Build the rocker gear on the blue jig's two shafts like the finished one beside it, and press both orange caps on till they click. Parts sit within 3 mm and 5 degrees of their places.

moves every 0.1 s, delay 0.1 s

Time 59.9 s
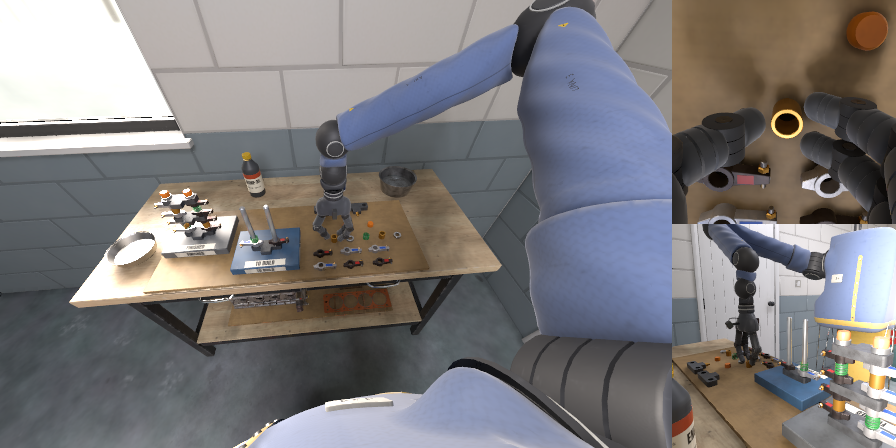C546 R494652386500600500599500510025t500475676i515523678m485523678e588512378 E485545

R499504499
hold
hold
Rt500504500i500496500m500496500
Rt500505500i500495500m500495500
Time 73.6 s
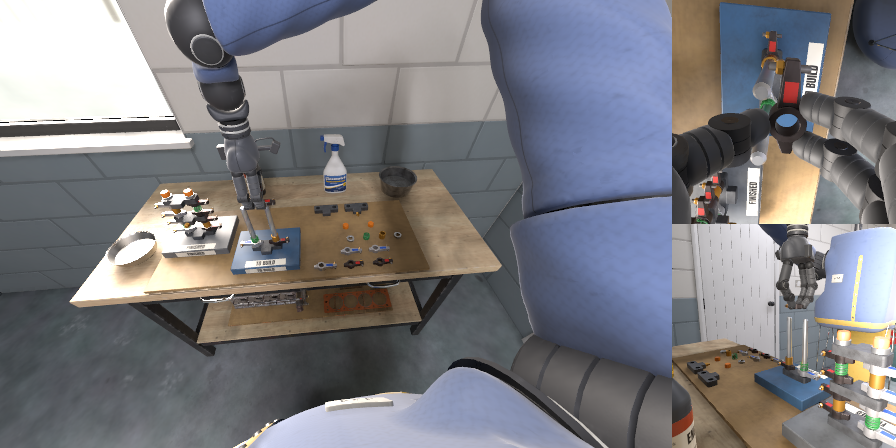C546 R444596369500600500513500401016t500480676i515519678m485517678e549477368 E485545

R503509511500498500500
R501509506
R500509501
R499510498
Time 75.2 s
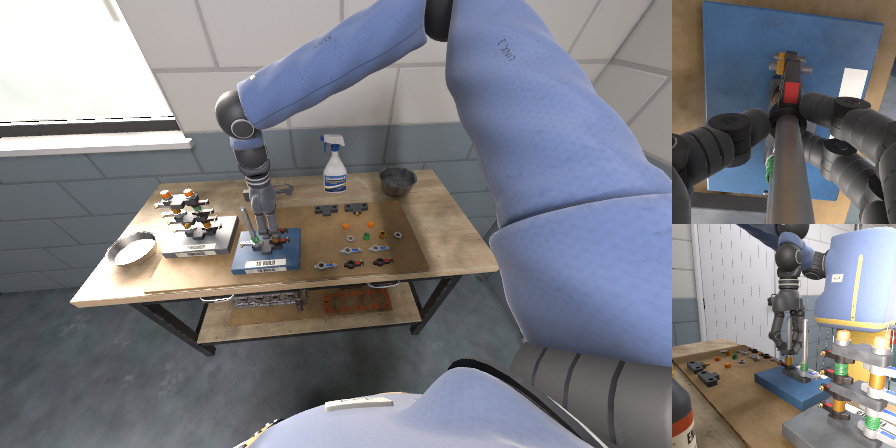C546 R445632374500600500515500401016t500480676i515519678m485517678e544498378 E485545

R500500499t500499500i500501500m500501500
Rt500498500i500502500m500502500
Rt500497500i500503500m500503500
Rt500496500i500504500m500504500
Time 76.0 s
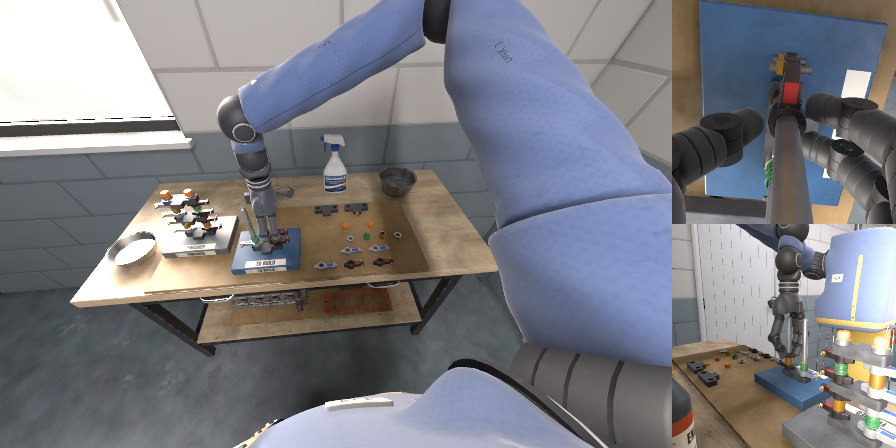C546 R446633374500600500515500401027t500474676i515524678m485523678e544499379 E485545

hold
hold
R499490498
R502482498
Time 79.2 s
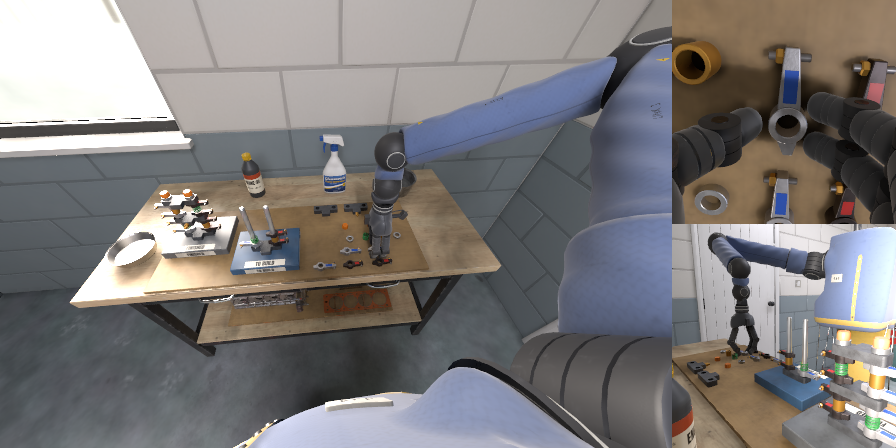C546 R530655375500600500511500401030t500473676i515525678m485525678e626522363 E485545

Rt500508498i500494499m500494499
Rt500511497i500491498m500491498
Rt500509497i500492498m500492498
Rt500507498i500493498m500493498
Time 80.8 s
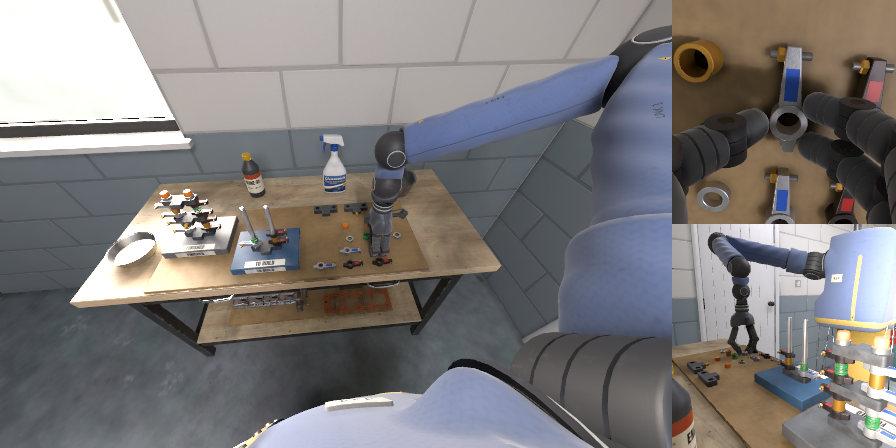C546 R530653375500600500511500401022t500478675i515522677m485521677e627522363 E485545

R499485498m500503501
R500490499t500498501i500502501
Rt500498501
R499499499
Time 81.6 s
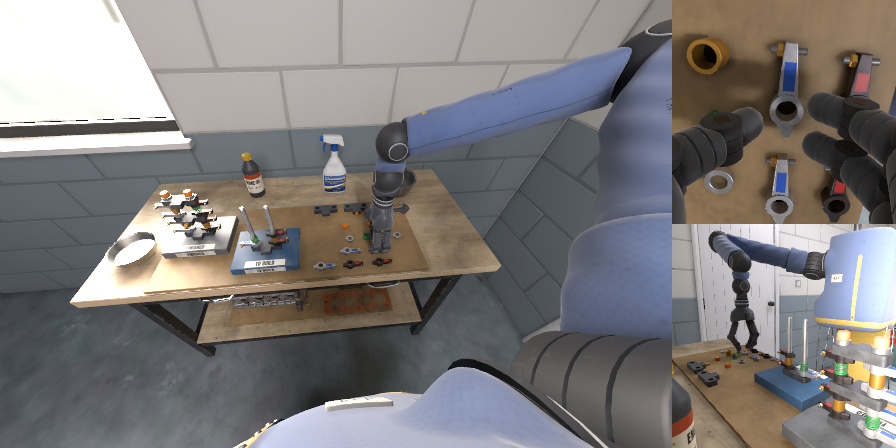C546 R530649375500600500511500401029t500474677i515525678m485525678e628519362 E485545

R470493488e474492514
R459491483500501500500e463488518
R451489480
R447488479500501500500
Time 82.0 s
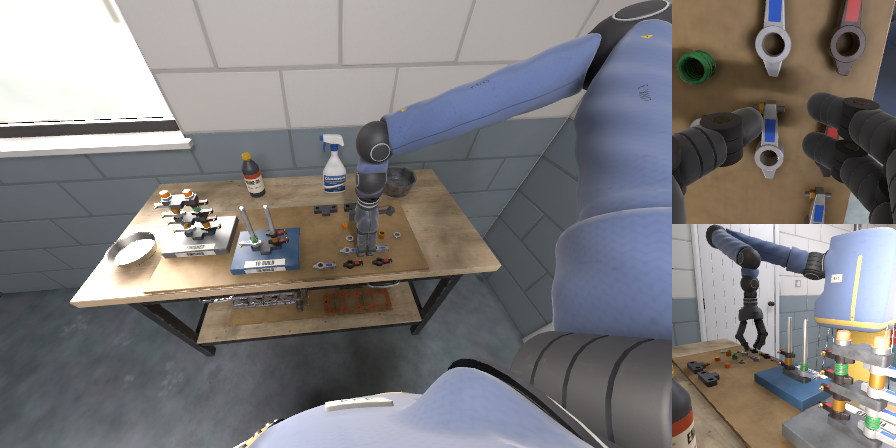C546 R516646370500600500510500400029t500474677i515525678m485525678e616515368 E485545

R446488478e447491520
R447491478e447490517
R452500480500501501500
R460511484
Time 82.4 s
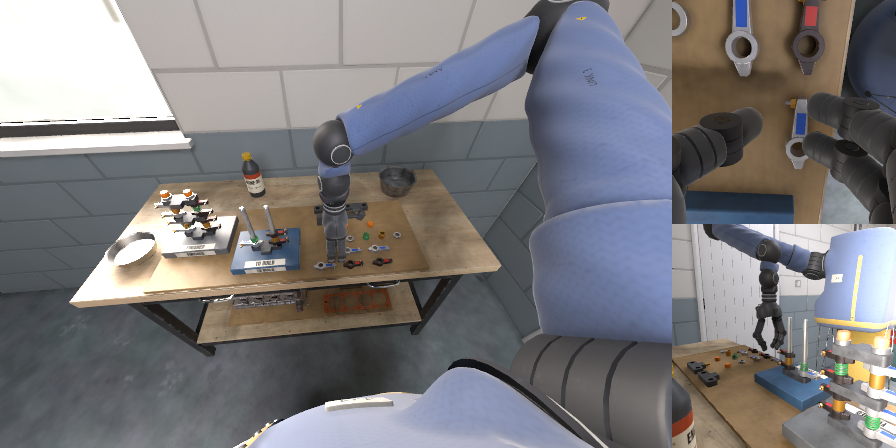C546 R493642361501600501509501400029t500474677i515525678m485525678e591510377 E485545

R474516490499501501500
R487515494
R496508497
hold
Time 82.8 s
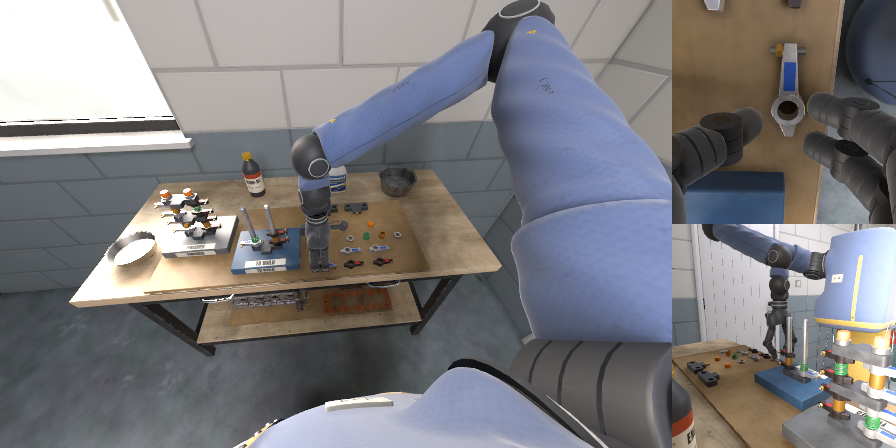C546 R484649357500600500508500400029t500474677i515525678m485525678e577515382 E485545

hold
R500505498501498500500
R500511498501497500500
R500513499500498500500e497509502
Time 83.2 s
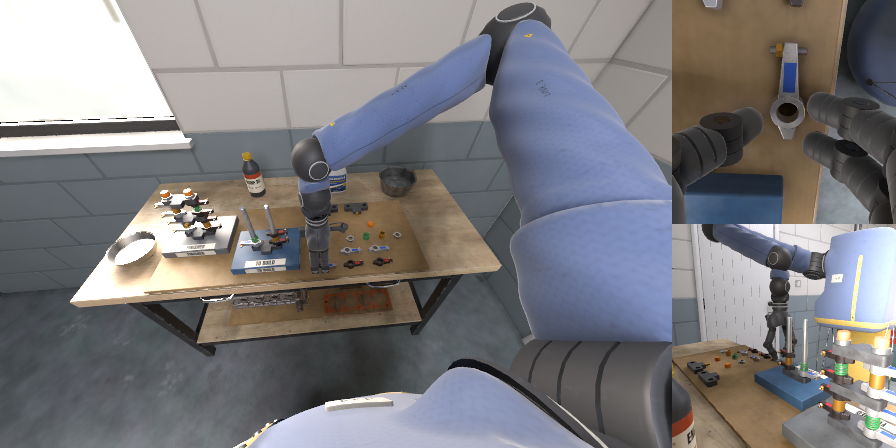C546 R484650357500600500510500400029t500474677i515525678m485525678e577516383 E485545

R500512499
R499507499
hold
hold
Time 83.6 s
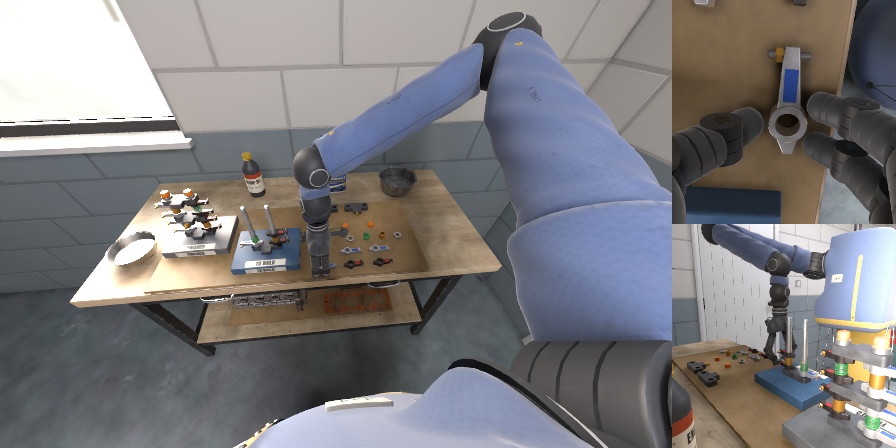C546 R484655357500600500511500401029t500474677i515525678m485525678e575519383 E485545

Rt500504500i500496500m500496500
Rt500505500i500495500m500495500
Ri500495500m500495500
Rt500505500i500495500m500496500
Rt500504499i500496499m500497499
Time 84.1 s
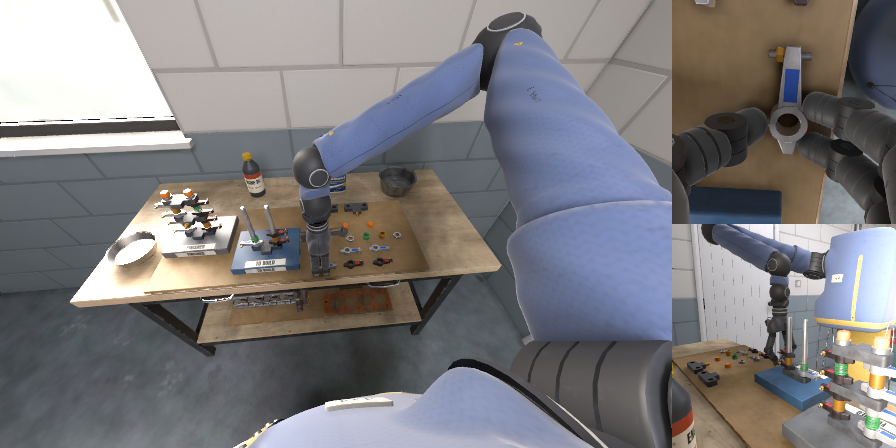C546 R484655357500600500511500401021t500477677i515522678m485521678e575519383 E485545

Rt500508497i500493498m500494498
Rt500511496i500491497m500492497
Rt500511496
Ri500491497
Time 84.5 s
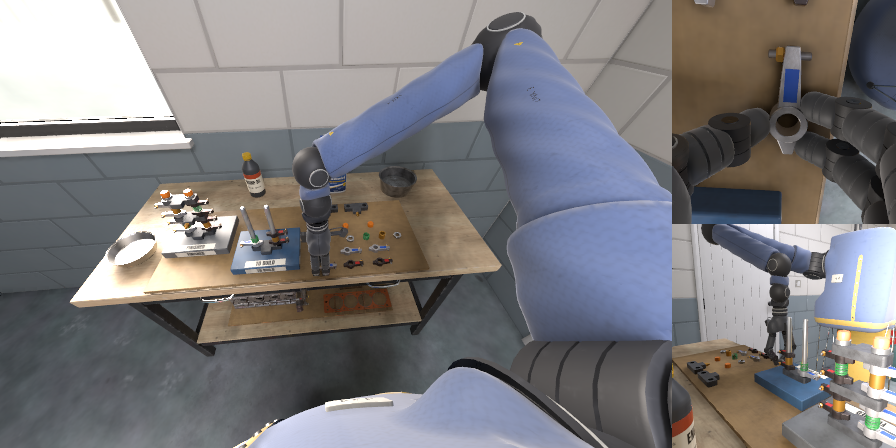C546 R484655357500600500511500401017t500480676i515520678m485518677e575519383 E485545

Ri500490497m500492498
hold
R500498499
R499491499
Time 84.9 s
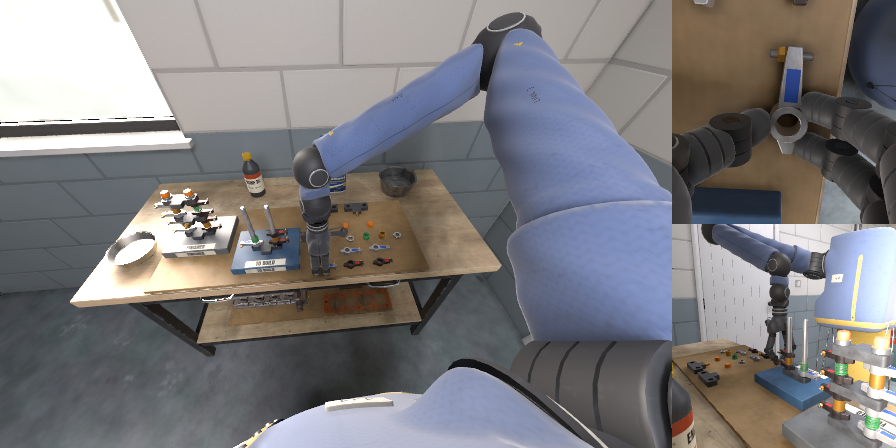C546 R484655357500600500511500401016t500480676i515520678m485518678e575519383 E485545

R499482499500499500500
R497469499500496500500
R495460500500490500500e505471490
R491459502500478499500
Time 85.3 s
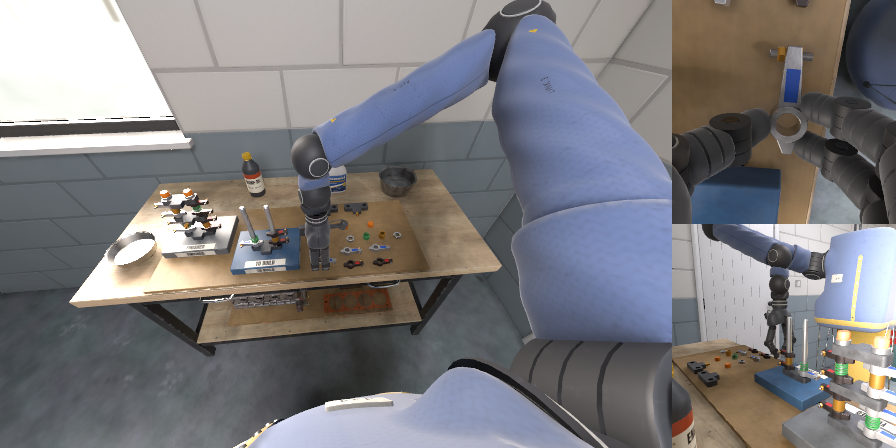C546 R483645357499600500515500401016t500480676i515520678m485517678e577514382 E485545

R486462503500467499500
R482464505500461500500
R482464506500459500500e493474491
R482464506501458500500e492472490
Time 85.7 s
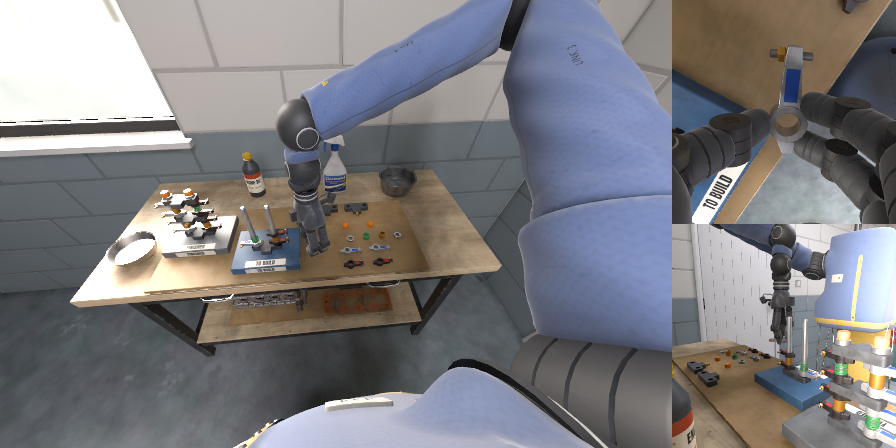C546 R477629359500600500561500421016t500480676i515520678m485517678e575501378 E485545

R482464505501458500500e492473489
R482464505500458500500e493474489
R483464505500458500500e493475488
R482464506500458500500e492475488
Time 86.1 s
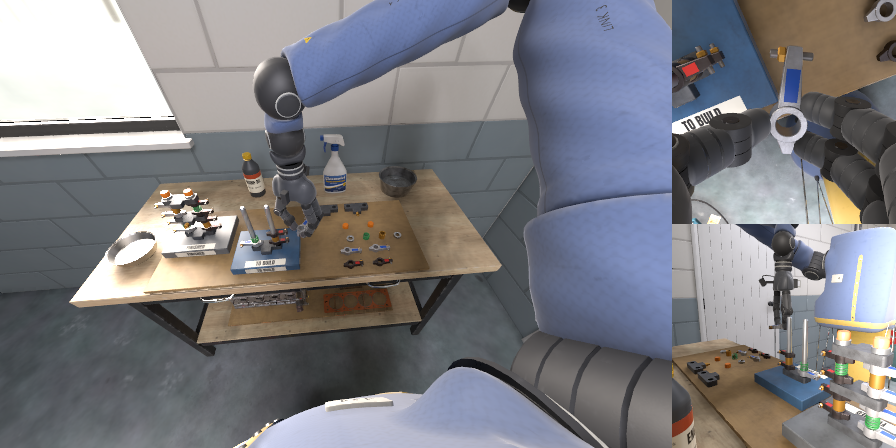C546 R470614362500600500596500473016t500480676i515520678m485517678e571488373 E485545

R482464506500458500500e491476487
R480466506501457500500e489477488
R478471506501457500500e485480489
R474479509500458500500e479484492
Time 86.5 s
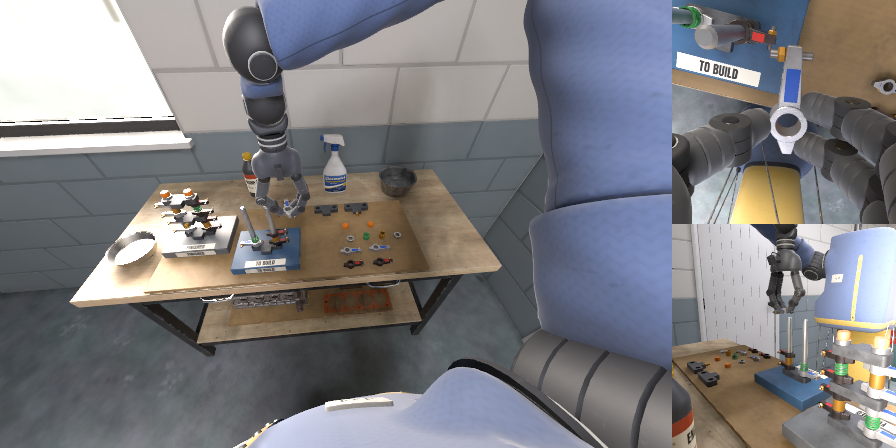C546 R462599365500600501593500536016t500480676i515520678m485517678e566477367 E485545

R470488510500458500500e473489495
R466495512500458500500e468492496
R464500513500459501500e465495497
R464500512501460501500
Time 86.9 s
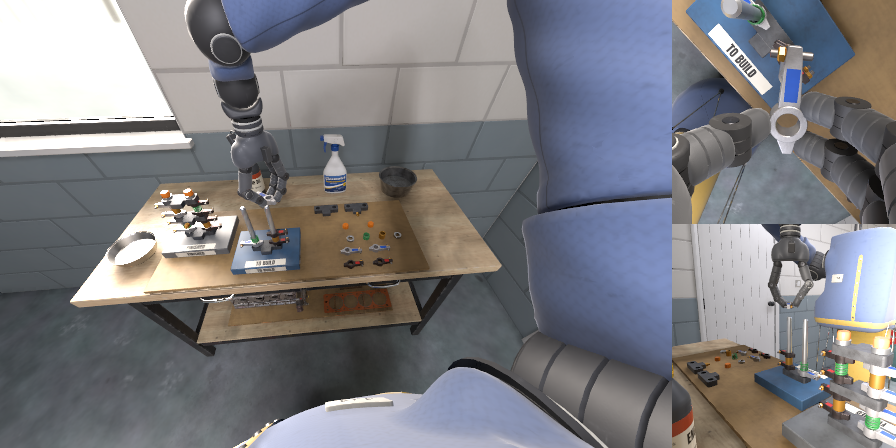C546 R448595371501600500554500584016t500480676i515520678m485517678e553470363 E485545

R466500512501461501500
R471500509501467501500
R477500507501474501500
R484499505501482500500
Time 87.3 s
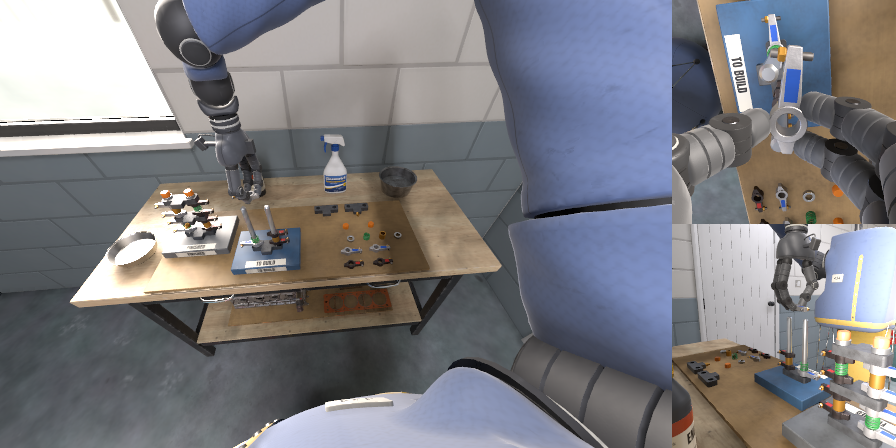C546 R435596376500600500503500600016t500480676i515520678m485517678e539468361 E485545

R490498503501489500500
R495499500500494501500
hold
hold
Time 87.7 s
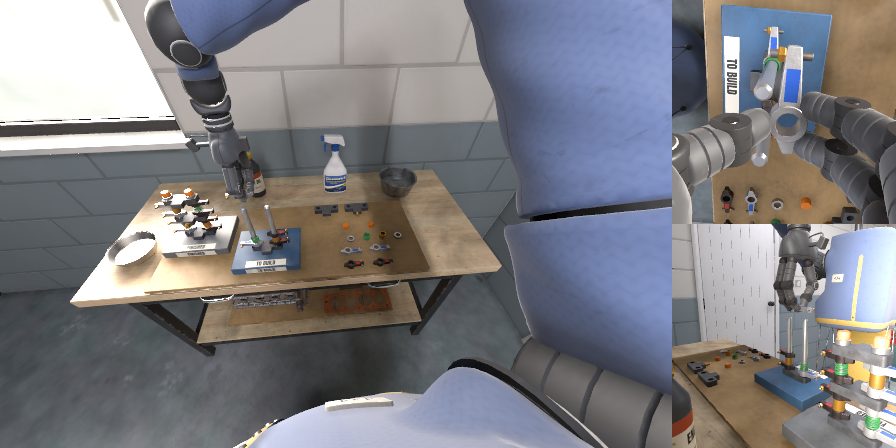C546 R432596377500600500488500599016t500480676i515520678m485517678e534467360 E485545

R499499498501501500500
hold
hold
R497501493500499500500
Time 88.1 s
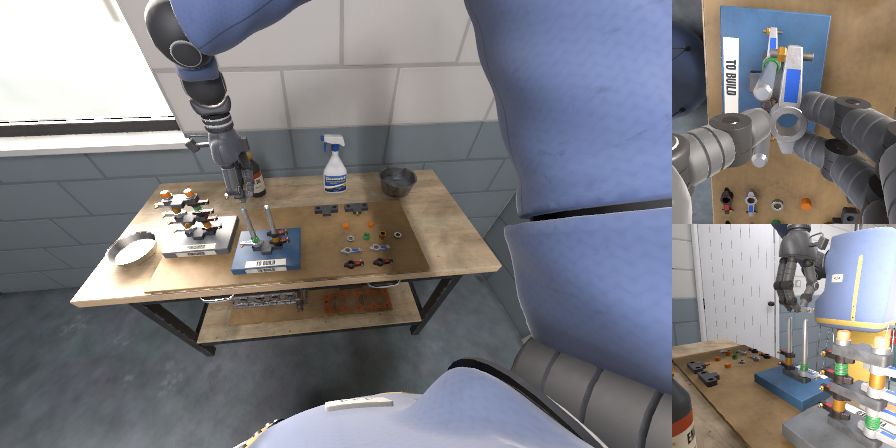C546 R431596377500600500488500599016t500480676i515520678m485517678e534468360 E485545

R495504488
R495507486500499500500
R495508487500498500500
R496509491
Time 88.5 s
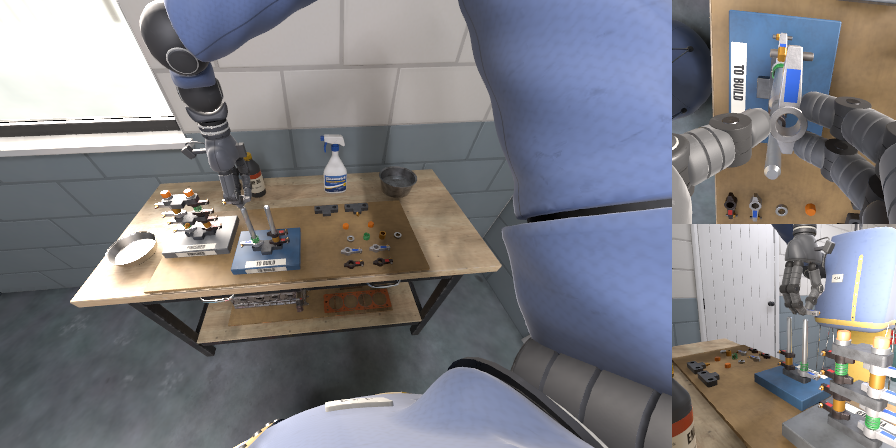C546 R430599373500600500487500599016t500480676i515520678m485517678e532468360 E485545

R498510496
R499511498
R500512499
R499518499
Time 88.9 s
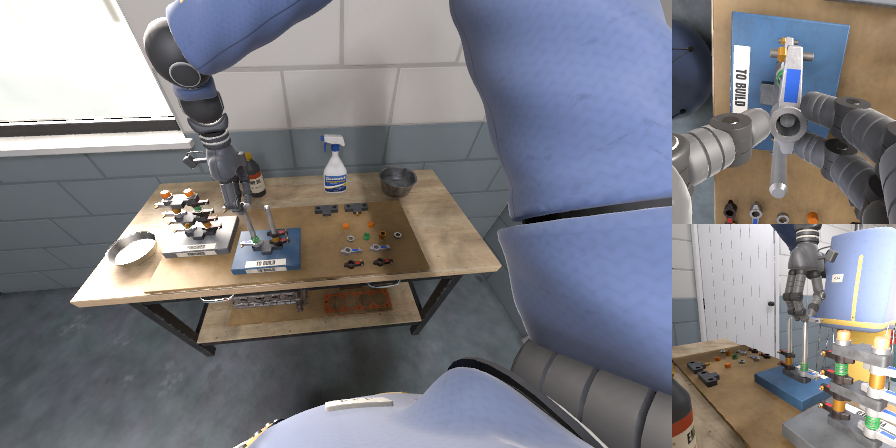C546 R429604372500600500486500599016t500480676i515520678m485517678e531471362 E485545

R499526498e491515508
R499531498
R499531499
R499530499
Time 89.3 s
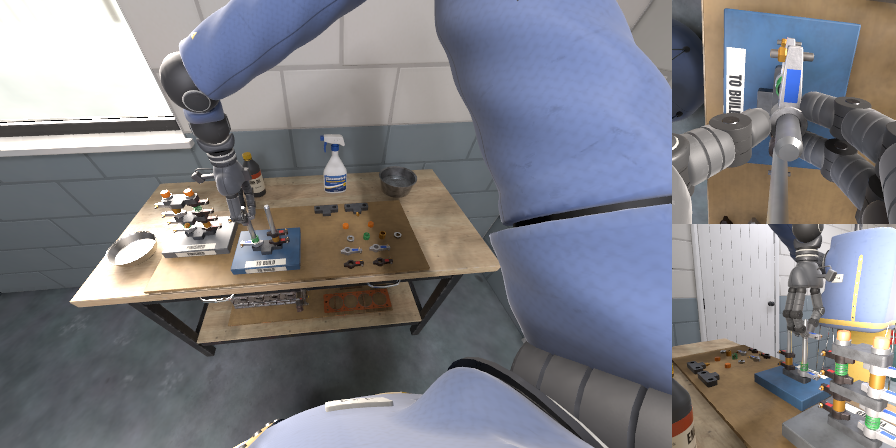C546 R429615372500600500486500599016t500480676i515520678m485517678e528476365 E485545

R499531498
R499527499
R499523499
R499516498
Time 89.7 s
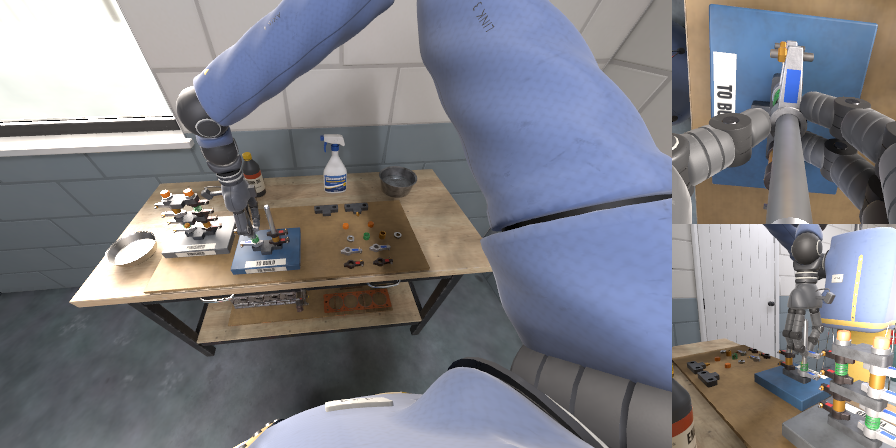C546 R429628372500600500486500599016t500480676i515519678m485517678e525484369 E485545

R499511498t500508498i500493498m500495498
Rt500503499i500498499m500498499
R499501498t500499500i500501500m500501500
Rt500498500i500502500m500502500
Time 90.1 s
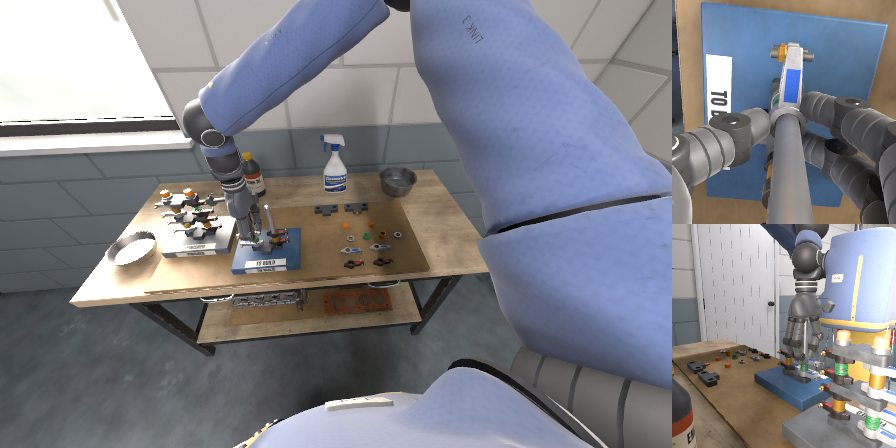C546 R429633371500600500486500599017t500479677i515520678m485518678e524488371 E485545

Rt500497500i500503500m500503500
Rt500496500i500504500m500504500
Rt500496500m500506500
R500499499
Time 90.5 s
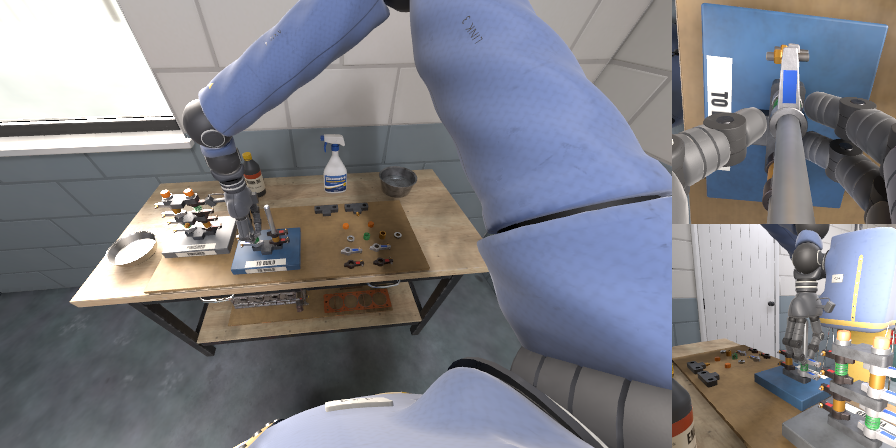C546 R429633371500600500485500599025t500475677i515524678m485522678e524488371 E485545

hold
Rt500499500
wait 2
Rt500495500i500505500m500505500
hold
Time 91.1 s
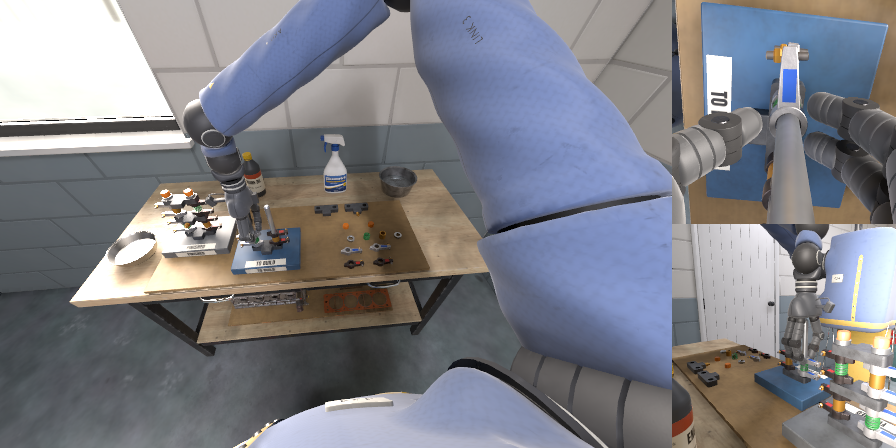C546 R430633371500600500485500599030t500473677i515525678m485526678e524488371 E485545

hold
hold
R496499498500500499500
R491500497500500497500
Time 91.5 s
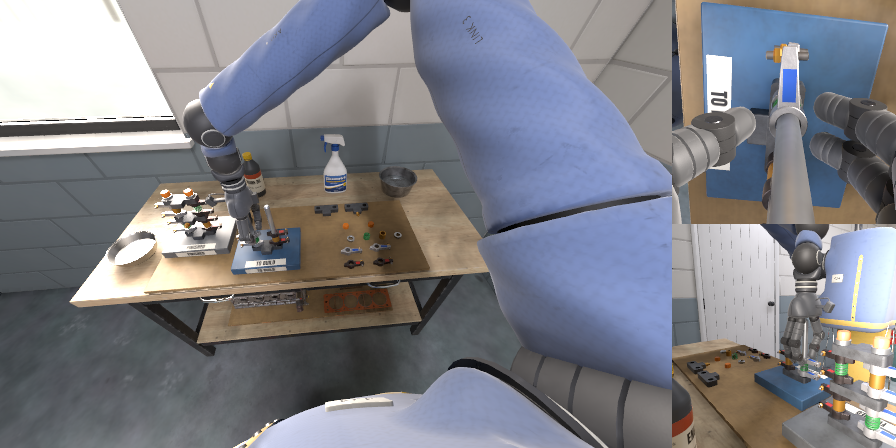C546 R429633371500600500486500599039t500468677i515530678m485530678e524488371 E485545

R486500497501499495500
R483500497501498495500
R482501496501498494500
R482501496501499494500
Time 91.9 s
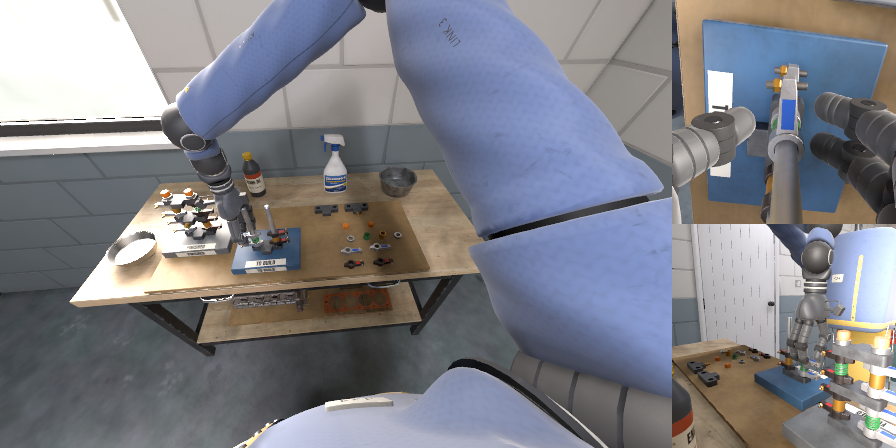C546 R424633371507600501484500599040t500468677i515530678m485530678e514488368 E485545

R483501497501500495500
R487500499501502496500
R492500502501504498500
R496499504501505499500
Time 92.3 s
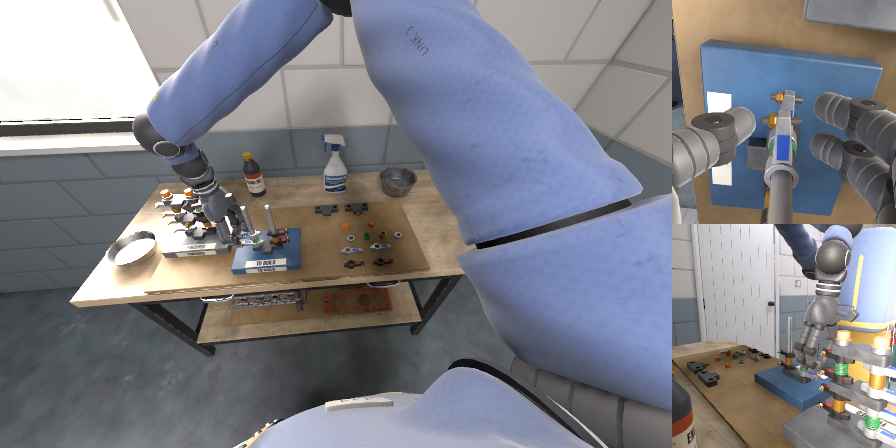C546 R418634370514599502485500599040t500468677i515530678m485531678e501489364 E485545

R499499503501504500500
R500499501500502500500
hold
hold
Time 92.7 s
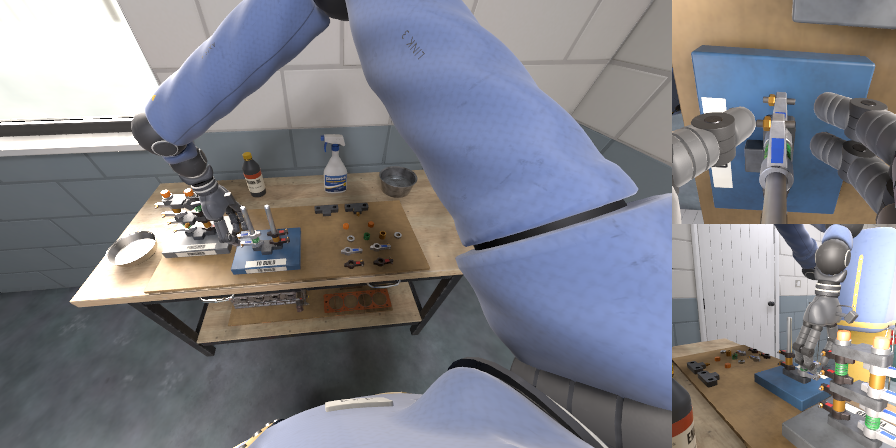C546 R417634372514599501490500600040t500468677i515530678m485531678e500490364 E485545

hold
R499490498
R499481497
R500468497500500503500
R501458497500500506500
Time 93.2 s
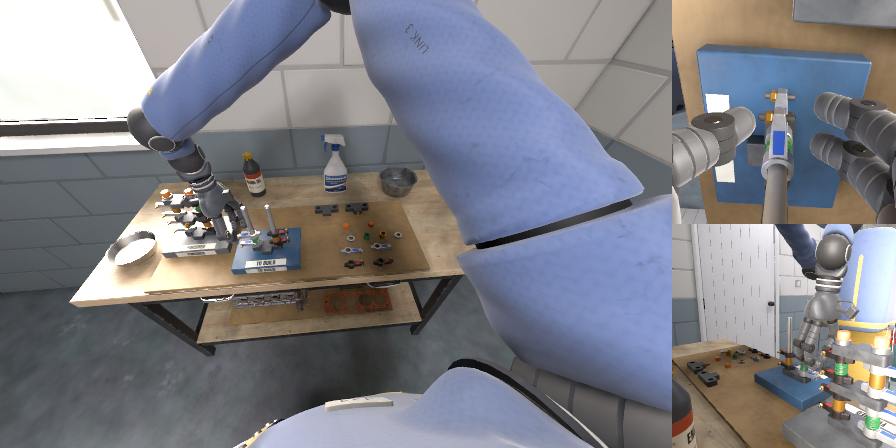C546 R417630371514599501490500599040t500468677i515530678m485531678e501488363 E485545

R502447498499500509500
R502443499499500510500e542473497
R503442500499502506500
R506446503499506502500t500496500i500504500m500504500
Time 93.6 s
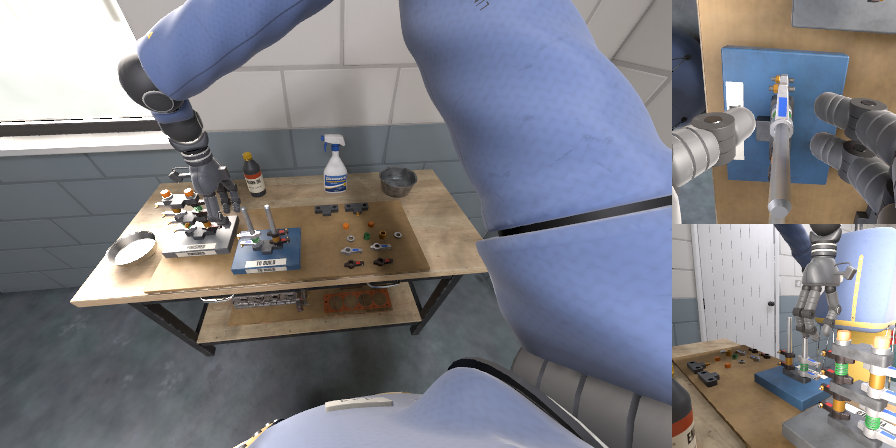C546 R417609371502600501490499599040t500468677i515530678m485531678e517476362 E485545

R519466511499517500500t500489500i500512500m500511500
R535488520500528499500
R547499526500535499500
R550501528499538500500
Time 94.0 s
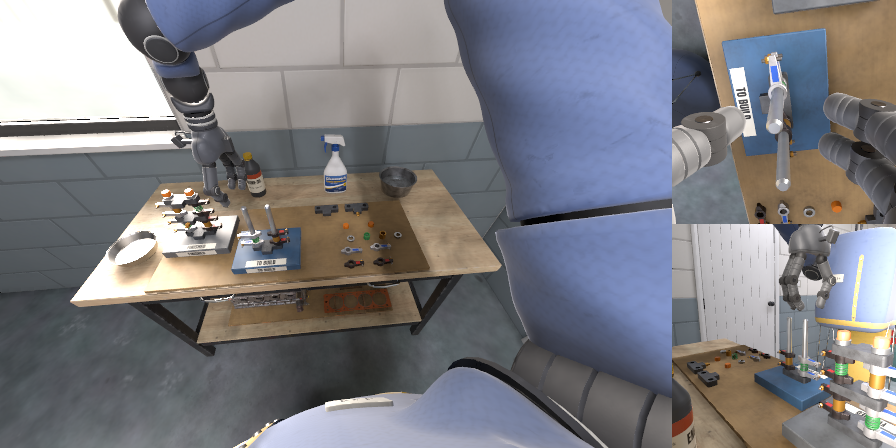C546 R426594377500600501515499599057t500460677i515539679m485539678e531470362 E485545

R550500527500539500500e547512512
R550502526500539499500e544511509
R548507526500539499500
R546515526500540499500
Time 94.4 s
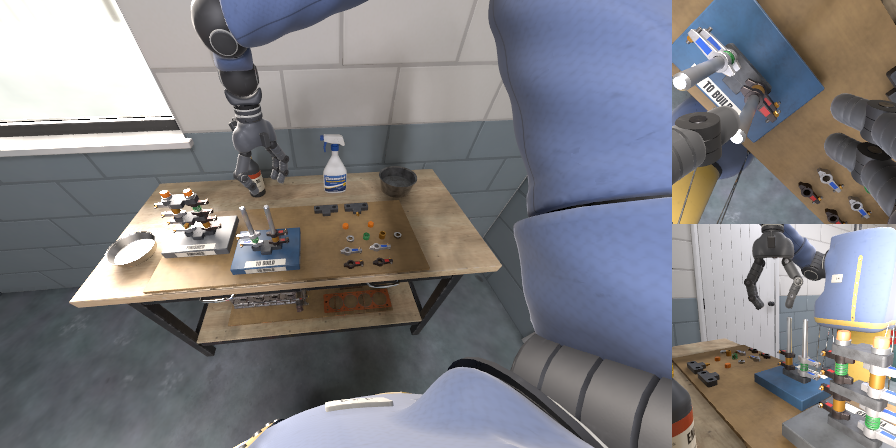C546 R448595388499600500567500574062t500458677i515542678m485541678e552475366 E485545

R545523525500540499500
R543529524500539499500
R542531523500539499500e533528510
R542530522500539499500e532528508
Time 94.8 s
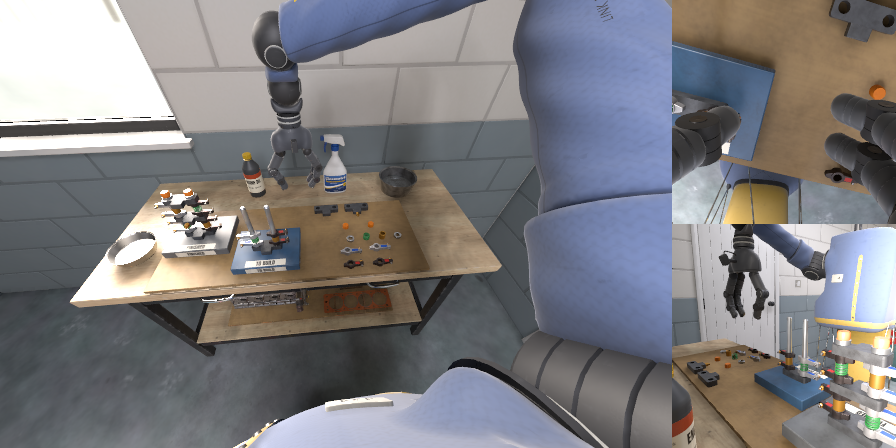C546 R468605400500600500597500523062t500458677i515542678m485541678e570486372 E485545

R541529522501539499500e533529507
R542530523501539499500e532530506
R542530523500538500500e531530504
R542531523500539500500e531530503
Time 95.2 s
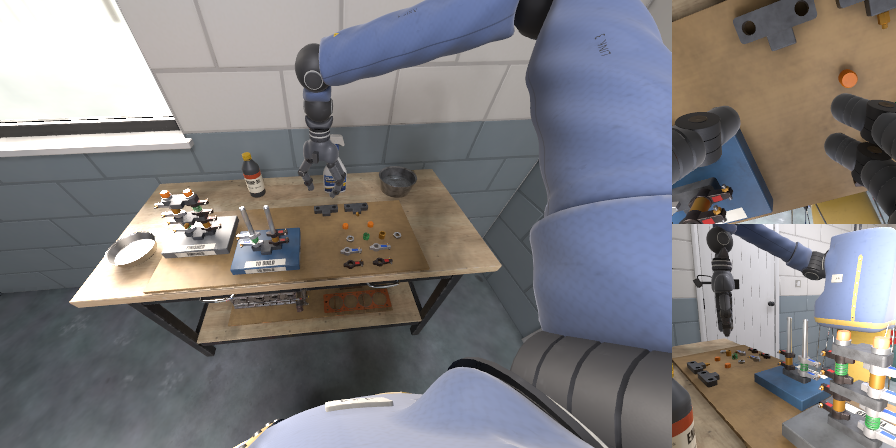C546 R487619411500600500593500464062t500458677i515542678m485541678e584498374 E485545

R542530523501539499500
R541529522501538499500
R537529520501536500500
R533528518501533500500
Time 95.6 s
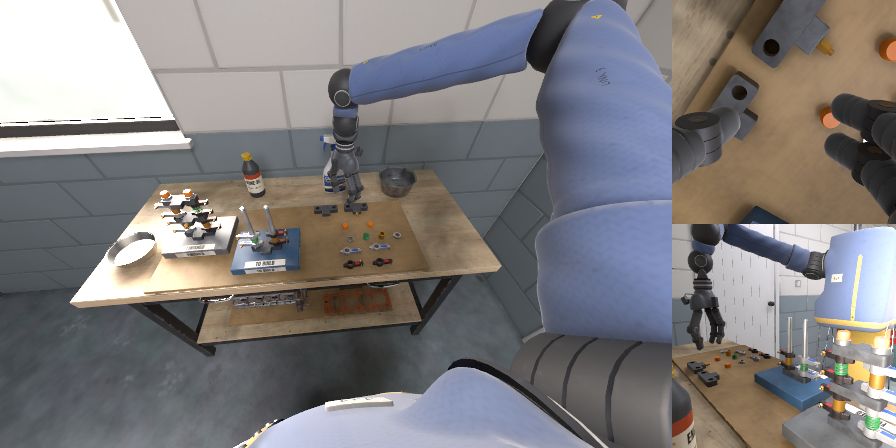C546 R505633421500600500558500418062t500458677i515542678m485541678e597511375 E485545

R524526512500528499500e512522501
R515524508500522499500e506518502
R507518504501515500500e504515502
R504510502501509500500
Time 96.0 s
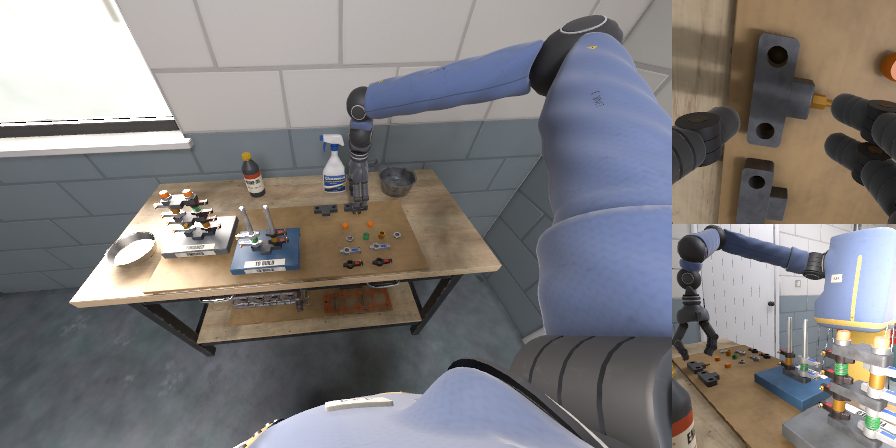C546 R516645428500600499518499402062t500458677i515542678m485541678e603520375 E485545

R502504499
R501501498500501500500
hold
R499498499
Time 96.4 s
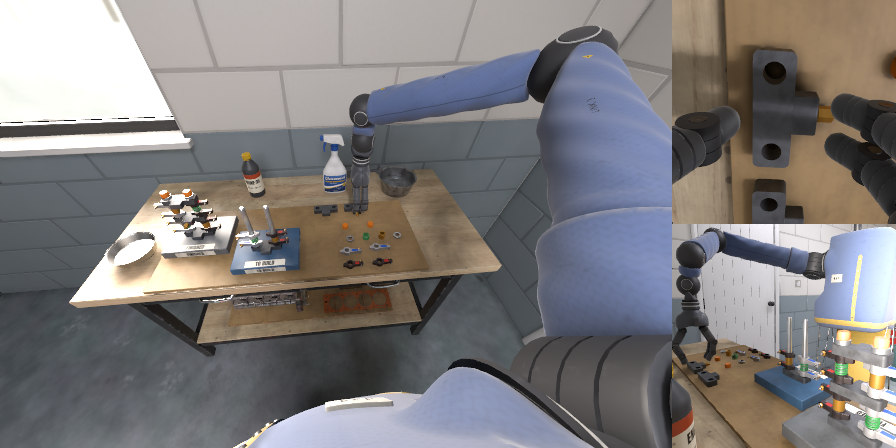C546 R518648428500600500510500400062t500458677i515542678m485541678e605523375 E485545

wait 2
R499498499
hold
R499498499
hold
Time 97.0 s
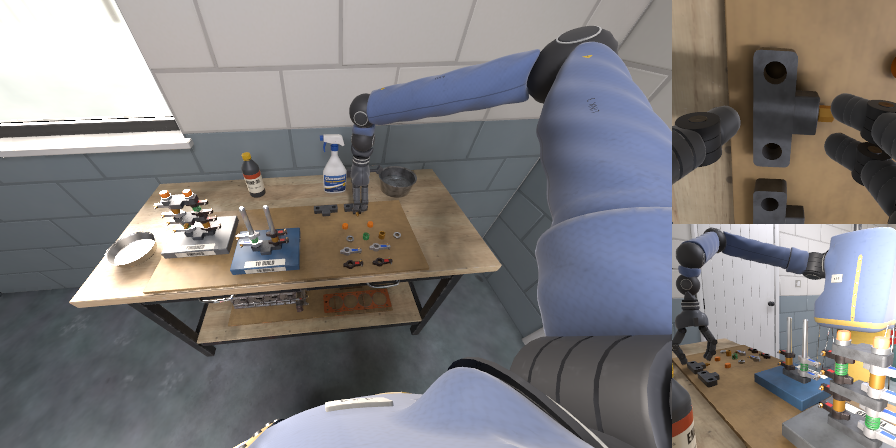C546 R517648429500600500510500400062t500458677i515542678m485541678e605523375 E485545

hold
R499504498
R498511497
R499513498
R499511499
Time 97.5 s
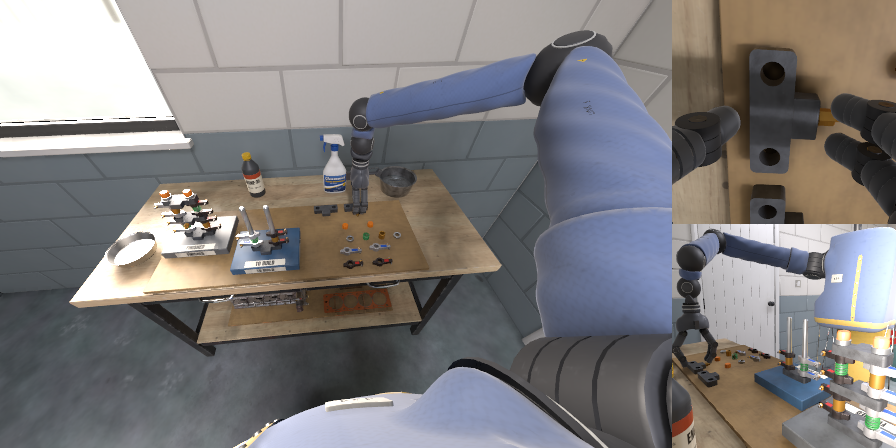C546 R517652428500600500510500400062t500458677i515542678m485541678e604524376 E485545

R499507498
hold
hold
Rt500504500i500495500m500496500
Rt500505500m500495500
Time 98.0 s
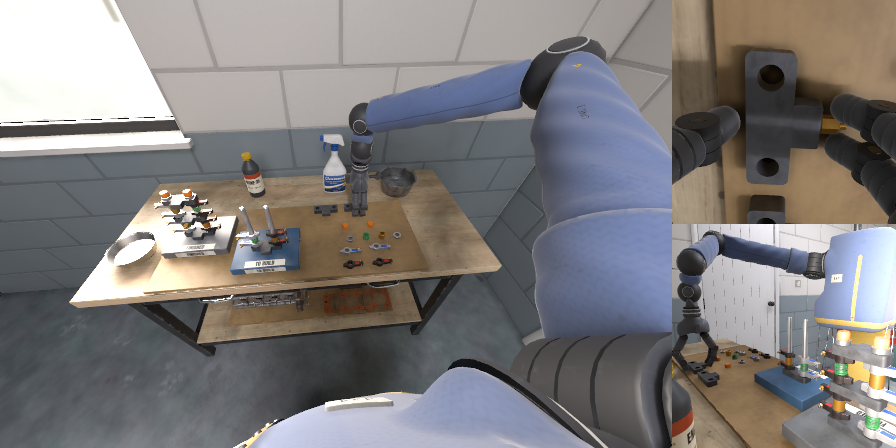C546 R517654428500600500510500400061t500458677i515542678m485541678e604526376 E485545

Rt500505500i500495500m500495500
Rt500505500i500494500m500495500
Rt500500499i500494500m500495500
Ri500494500m500495500
